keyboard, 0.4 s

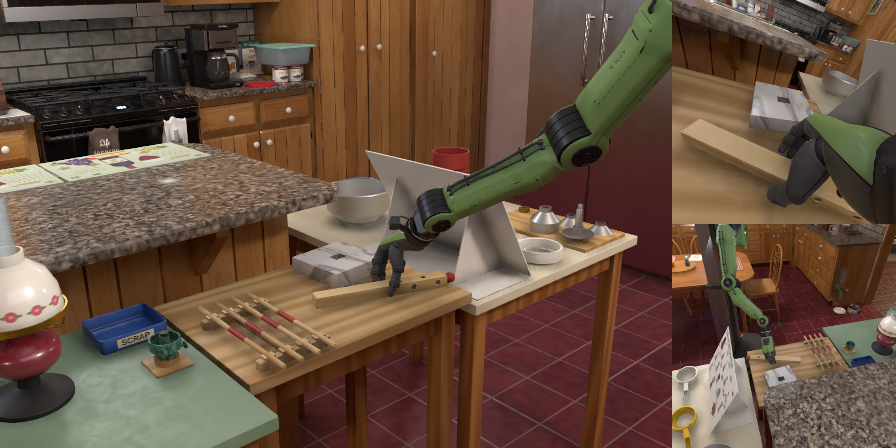R 87 579 1312, -24 97 -9, -32 0 95, 49, tips 15 14 124, 24 78 125, 6 78 125, -10 40 66. Base. Camera 602, -1 32 95, 100 3 0

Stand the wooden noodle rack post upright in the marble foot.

> f3 x14 thumb 0 5 0 index 0 -6 0 middle 0 -7 0
